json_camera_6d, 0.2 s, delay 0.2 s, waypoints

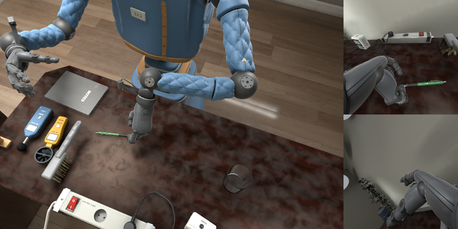R -367 -122 700, 95 26 -16, -30 67 -68, 96, tips 17 -13 122, 29 106 124, 6 107 125, -18 107 121. L -149 61 902, -45 41 79, -19 -91 37, 16, tips 18 -23 107, 26 -69 109, 6 -44 75, -13 -40 67. Camera 1613, 3 -50 -87
{"right": {"position": [-0.367, -0.122, 0.700], "rotation": [0.071, -0.694, -0.717, -0.297, 0.671, -0.679], "gripper": 0.096, "thumb": [0.017, -0.013, 0.122], "index": [0.029, 0.106, 0.124], "middle": [0.006, 0.107, 0.125], "ring": [-0.018, 0.107, 0.121]}, "left": {"position": [-0.149, 0.061, 0.902], "rotation": [-0.875, -0.016, -0.485, -0.187, -0.911, 0.368], "gripper": 0.016, "thumb": [0.018, -0.023, 0.107], "index": [0.026, -0.069, 0.109], "middle": [0.006, -0.044, 0.075], "ring": [-0.013, -0.040, 0.067]}}

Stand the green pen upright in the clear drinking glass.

{"right": {"position": [-0.366, -0.122, 0.700], "rotation": [0.071, -0.694, -0.716, -0.297, 0.671, -0.680], "gripper": 0.096, "thumb": [0.017, -0.013, 0.122], "index": [0.029, 0.106, 0.124], "middle": [0.006, 0.107, 0.125], "ring": [-0.018, 0.107, 0.121]}, "left": {"position": [-0.175, 0.081, 0.937], "rotation": [-0.874, -0.017, -0.485, -0.187, -0.911, 0.369], "gripper": 0.016, "thumb": [0.017, -0.023, 0.107], "index": [0.026, -0.068, 0.110], "middle": [0.006, -0.044, 0.075], "ring": [-0.013, -0.040, 0.067]}}
